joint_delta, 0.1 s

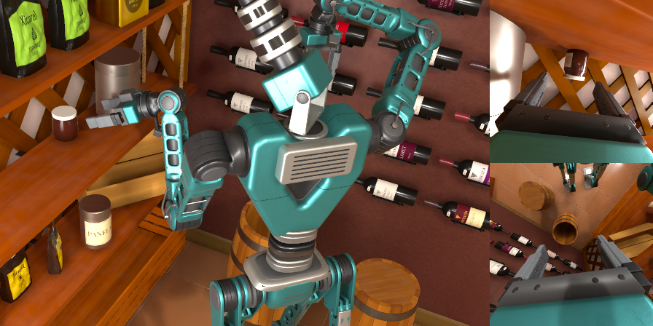R joints 130 42 -81 115 -46 107 -98, 282 -145 1260, 0 0 -100, 0 100 0, 94. L joints 23 -1 1 138 129 100 -165, 408 390 1131, 52 77 -38, -83 56 0, 89. Torso joints 243. Camera -989 644 1962, 74 -36 -56, -37 -92 11

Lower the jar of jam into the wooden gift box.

R500500500499500501500500 L507526542492547493493500
